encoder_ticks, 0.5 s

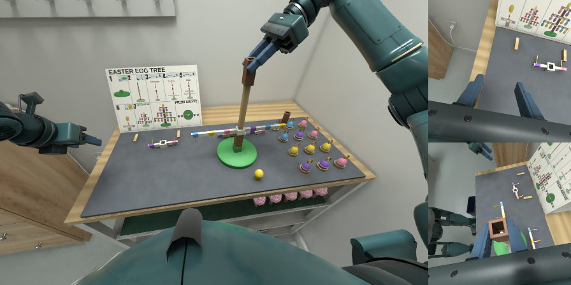R joints 94 44 -60 77 122 -94 -47, 504 -163 1224, -2 70 -71, 100 4 1, 26. L joints 99 79 -96 122 67 -66 48, 479 338 1029, 57 0 -82, 0 -100 0, 56. Torso joints 409. Base. Camera 110 -11 1340, 71 -10 -70, -14 -99 0
3122,2545,1362,2926,3441,973,1515,26,3171,2946,951,3439,2815,1295,2598,56,409,0,0,2048

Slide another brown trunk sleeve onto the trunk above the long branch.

3009,2602,1330,3016,3418,1075,1456,0,3174,2945,953,3439,2818,1292,2597,56,407,0,0,2048
